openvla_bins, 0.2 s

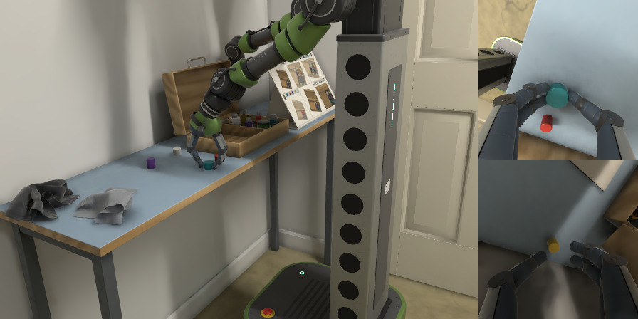R -31 -219 1798, -9 99 13, 2 14 -99, 35, tips 0 -27 145, 12 26 146, -12 26 147. L -90 9 1276, 4 94 33, -98 -3 20, 27, tips 0 22 146, 12 -21 146, -12 -23 147. Base. Camera 443, -4 -94 -33

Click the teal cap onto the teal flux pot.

128 128 128 128 128 128 71 128 128 128 128 128 128 128 128 128 128 128 128 128 128 128 24 128 128 127 128 129 128 128 127 128 128 128 128
